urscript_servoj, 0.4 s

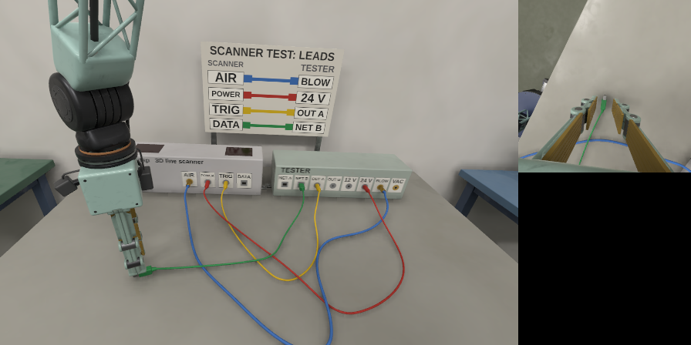R joints 38 47 103 -1 30 -59, 645 -478 60, -1 0 -100, 37 -93 0, 40. Torso joints 145. Camera 411 -67 507, -5 -87 -49, -100 3 5
servoj([0.6566, 0.8220, 1.7948, -0.0172, 0.5313, -1.0216])
rq_move(197)
set_torso([0.145])

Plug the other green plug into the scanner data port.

servoj([0.7037, 0.8748, 1.6800, 0.1045, 0.7229, -1.1570])
rq_move(226)
